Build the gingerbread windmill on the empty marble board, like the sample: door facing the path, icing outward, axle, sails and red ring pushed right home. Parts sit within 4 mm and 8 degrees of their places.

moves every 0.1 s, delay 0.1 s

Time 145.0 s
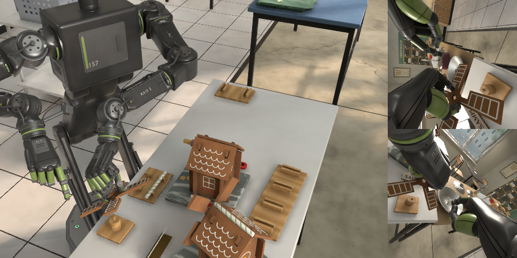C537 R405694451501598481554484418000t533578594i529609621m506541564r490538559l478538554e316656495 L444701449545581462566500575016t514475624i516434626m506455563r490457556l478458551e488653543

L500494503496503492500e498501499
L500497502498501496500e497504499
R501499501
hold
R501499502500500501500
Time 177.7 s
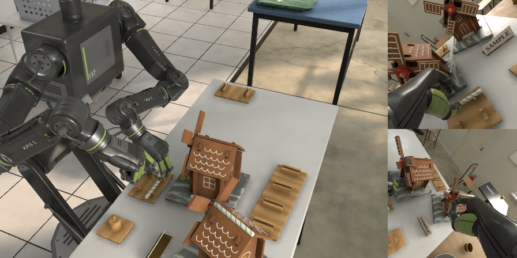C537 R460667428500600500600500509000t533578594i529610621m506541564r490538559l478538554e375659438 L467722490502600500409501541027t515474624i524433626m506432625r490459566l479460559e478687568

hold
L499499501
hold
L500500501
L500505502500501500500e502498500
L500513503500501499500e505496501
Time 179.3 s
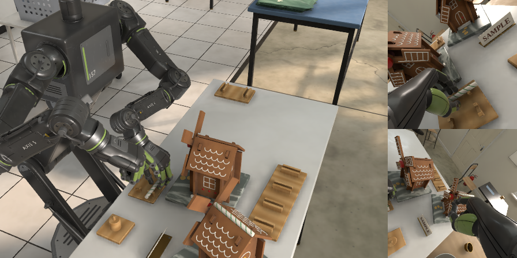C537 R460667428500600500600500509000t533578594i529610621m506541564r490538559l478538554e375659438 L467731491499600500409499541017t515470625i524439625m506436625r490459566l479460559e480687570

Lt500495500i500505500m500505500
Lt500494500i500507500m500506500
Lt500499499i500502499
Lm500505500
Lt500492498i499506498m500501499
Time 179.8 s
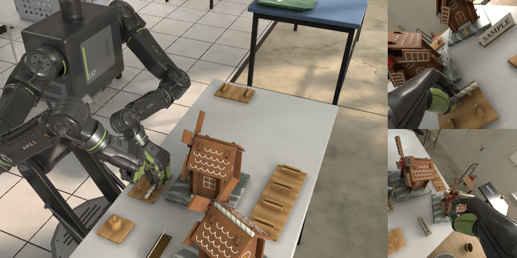C537 R460667428500600500600500509000t533578594i529610621m506541564r490538559l478538554e375659438 L467731491499600500409499541008t515467625i524444626m506444626r490459566l479460559e480687570

Lt501487497i499507499m500502498r500500497l500500498
hold
Lt501489497i498507498m500503498r500500497l500500497
Lr500500497
Ll501499498
Lr500500497l501499498
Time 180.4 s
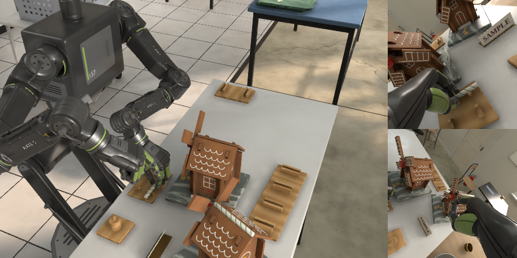C537 R460667428500600500600500509000t533578594i529610621m506541564r490538559l478538554e375659438 L467731491499600500409499541006t515465625i524444627m506444625r490460562l479460556e480687570

L500494502
L500486502r500499497l500500498e505490496
L500478501500501500500e511478493
L499472501500503500500e514469492
L500467505500508500500r500499499l500499499e518468499
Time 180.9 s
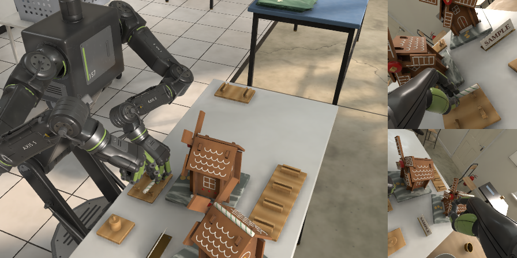C537 R460667428500600500600500509000t533578594i529610621m506541564r490538559l478537554e375659438 L467724491499600500409499542006t515465625i524445627m506443625r490459558l479460553e482683569

L501462510500513500500e523464506
L502459515500517500500e528456513
L503459519501518500500e527459519
L504461521501518500500e522468522
L505461522500518500500
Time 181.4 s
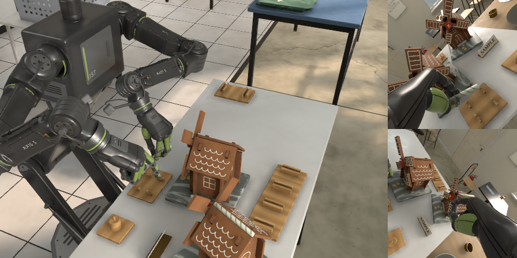C537 R460667428500600500600500509000t533578594i529610621m506541564r490538559l478538554e375659438 L469703497500600501424499565006t515465625i524445627m506443625r490458558l478459552e495663574

L508462522500518500500
L510462522501518501500
L513462520501518501500
L516462517500518500500
L520463512500518500500
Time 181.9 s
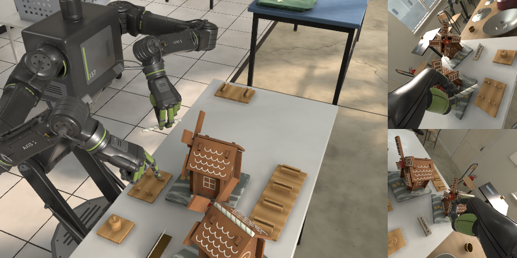C537 R460667428500600500600500509000t533578594i529610621m506541564r490538559l478538554e375659438 L474683508499600501450499587006t515465625i524445627m506443625r490458558l478459552e505651590

L524465506500518500500
L529469499500518500500
L532473492500518500500
L534479486500518500500t503490497
L535484481500518500500
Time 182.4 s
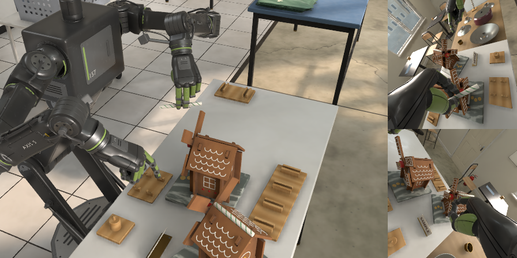C537 R460667428500600500600500509000t533578594i529610621m506541564r490538559l478538554e375659438 L490666507499600501482499598006t515465625i524445627m506443625r490458558l478459552e507645599

L534492478500518499500
L533499476499518499500
L531509476500518499500
L529518478500519499500
L522526483499518499500
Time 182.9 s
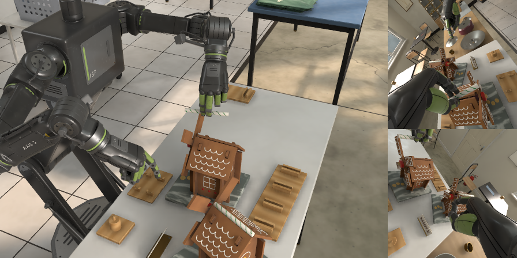C537 R460667428500600500600500509000t533578594i529610621m506541564r490538559l478538554e374659438 L508666494499600501516499599006t515465625i524445627m506443625r490458558l478459552e504645588

L515532489499517500500
L508528495500513499500
L503521499500509499500
L500510501499505499500
L499504502
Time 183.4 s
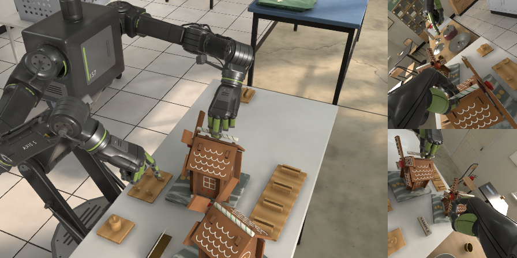C537 R460667428500600500600500509000t533578594i529610621m506541564r490538559l478538554e374659438 L514681489499600501539500592006t515465625i524445627m506443625r490458558l478459552e499650577

hold
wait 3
L499498502
L499497503
hold
hold
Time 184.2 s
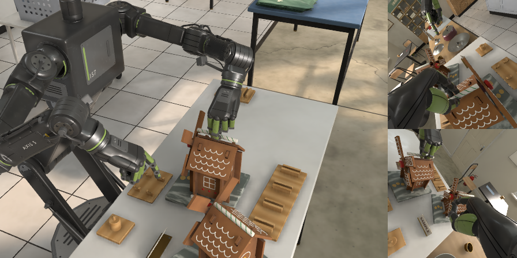C537 R460667428500600500600500509000t533578594i529610621m506541564r490538559l478537554e374659438 L513681490499600500540500592006t515465625i524445627m506443625r490458558l478459552e499651578

hold
L499504499501497501500
L499508498501494502500
L499507499500495502500
L500503501
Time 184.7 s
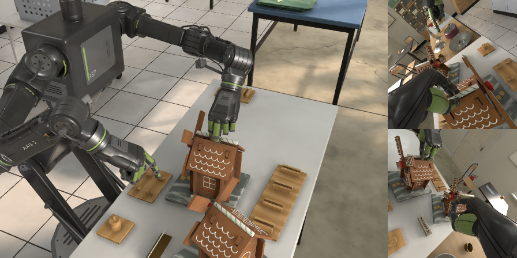C537 R460667428500600500600500509000t533578594i529610621m506541564r490538559l478538554e374659438 L513683489497600501535500594006t515465625i524445627m506443625r490458558l478459552e499652577

L500502502
L499502502
hold
hold
hold
Lt501495499i499504499m500501500
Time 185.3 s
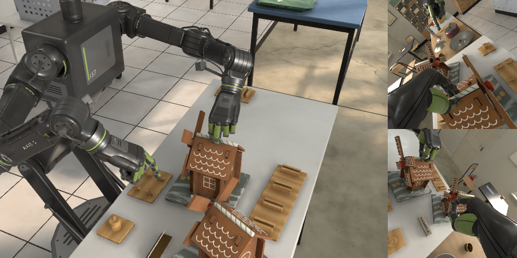C537 R460667428500600500600500509000t533578594i529610621m506541564r490538559l478537554e374659438 L513685489497600501534500594006t515465625i524445627m506443625r490458558l478459552e499653578

Lt500499500i500501500m500501500
Lt500502500i500498500m500498500
Lt500504500i500494501m500496500
Lt500506499i499489499m500492499r500500502l500500502
Lt500504499i500490499m500495500r500502503l500502503
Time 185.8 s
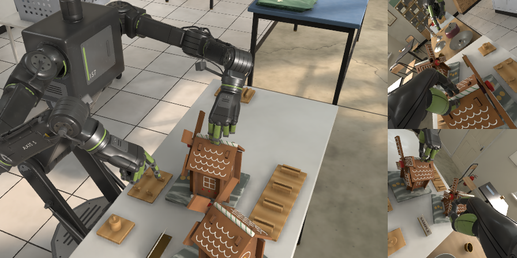C537 R460667428500600500600500509000t533578594i529610621m506541564r490538559l478538554e374659438 L513684489497600501534500594013t515468625i524441627m506440625r490458558l478459552e499653578

Lt500501499i500497498r500502506l500501502
Lt500499500i500501499r500501505l501502503
L499495502r500500504l501501503
L499488502r500500502l501501503
L499480502t500510500i500490500m500489500r500500502l500500502e499486497
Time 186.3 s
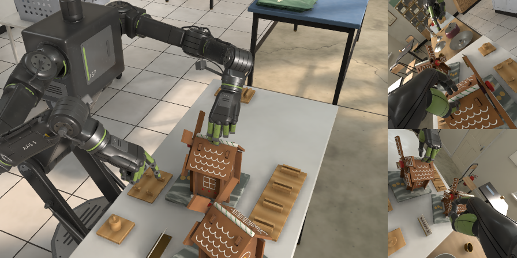C537 R460667428500600500600500509000t533578594i529610621m506541564r490538559l478538554e374659438 L513683489497600501534500594019t515470624i524436625m506436625r490460564l479461557e499653578

L498474503l500500502e500481495
L490471508
L477472517
L467474524
L463480528
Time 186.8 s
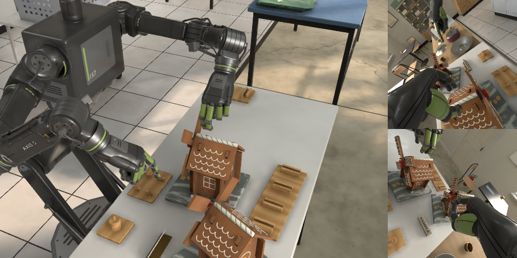C537 R460667428500600500600500509000t533578594i529610621m506541564r490538559l478538554e375659438 L507670493497600501534500594039t515480624i524426626m506425625r490460566l479461559e501647581

L462484527
L463486526
L469488522e505495515
L478491516e503494510
L487494509e500497503
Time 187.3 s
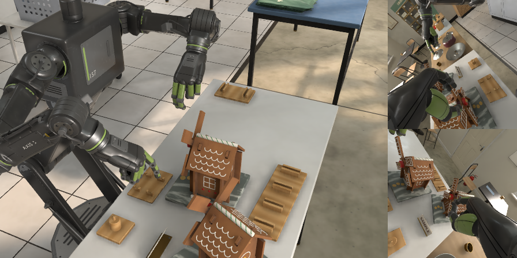C537 R460667428500600500600500509000t533578594i529610621m506541564r490538559l478538554e375659438 L489662505498600501534500594040t515480624i524426626m506425625r490460566l479461559e506647593

L495496505
L499498502
hold
hold
hold
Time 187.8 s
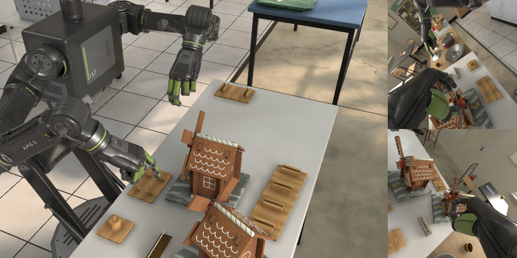C537 R460667428500600500600500509000t533578594i529610621m506541564r490538559l478538554e375659438 L487661507497600501534500594040t515480624i524426626m506425625r490460566l479461559e506646594

hold
hold
hold
hold
hold
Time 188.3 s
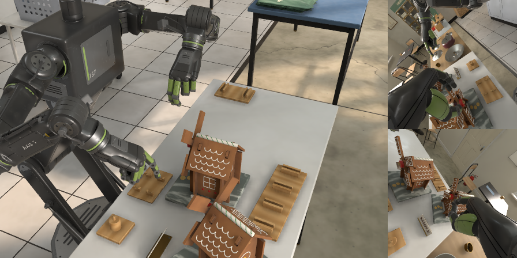C537 R460667428500600500600500509000t533578594i529610621m506541564r490538559l478538554e374659438 L487661507497600501534500594040t515480624i524426626m506425625r490460566l479461559e506646594

hold
hold
hold
hold
hold
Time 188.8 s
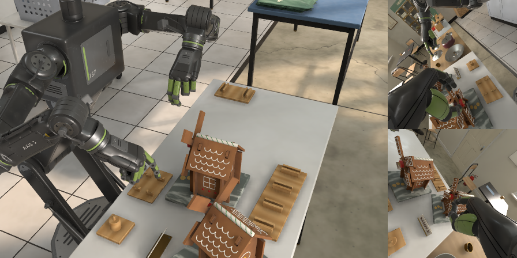C537 R460667428500600500600500509000t533578594i529610621m506541564r490538559l478537554e374659438 L487661507497600501534500594040t515480624i524426626m506425625r490460566l479461559e506646594

done
